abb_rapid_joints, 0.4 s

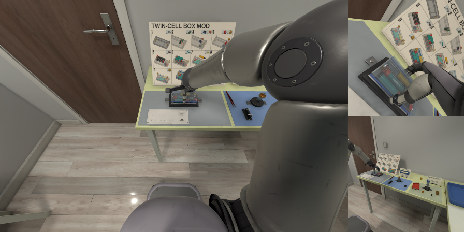R joints 151 -3 16 106 -62 -16 69, 546 -45 42, 3 -1 -100, 100 2 3, 65, tips 13 0 105, 20 78 105, 5 78 105, -8 36 47. Torso joints 596. Base. Camera 123 0 457, 58 1 -82, 1 -100 0
MoveAbsJ [151.4,-3.0,16.3,105.8,-61.8,-15.7,69.0], vmax, fine, tool0;
g_MoveTo 65.3;
Set_thumb [13.2,0.3,104.7];
Set_index [19.9,78.1,105.0];
Set_middle [5.0,78.4,105.3];
Set_ring [-8.4,35.7,46.8];
Set_torso [596.2];
Set_base [0.0,0.0,0.0];

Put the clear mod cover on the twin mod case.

MoveAbsJ [150.8,-3.3,16.1,105.4,-61.8,-15.5,69.1], vmax, fine, tool0;
g_MoveTo 50.8;
Set_thumb [12.1,12.3,105.7];
Set_index [19.2,70.5,105.4];
Set_middle [4.9,72.8,105.2];
Set_ring [-8.4,35.8,46.7];
Set_base [0.0,-0.2,0.0];
